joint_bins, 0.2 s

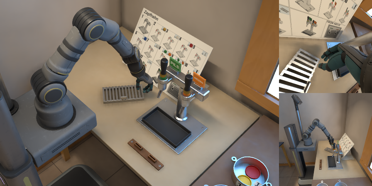R joints 15 35 11 115 -53 24 91, 462 -56 73, -18 24 -95, 62 -73 -30, 17, tips 13 24 105, 20 54 106, 6 54 105. Torso joints 576. Base. Camera -297 -809 1198, 48 48 -73, 72 -70 1

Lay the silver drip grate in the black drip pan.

126 124 124 136 112 111 118 53 128 128 128 128 128 128 128 128 128 128 128 128 128
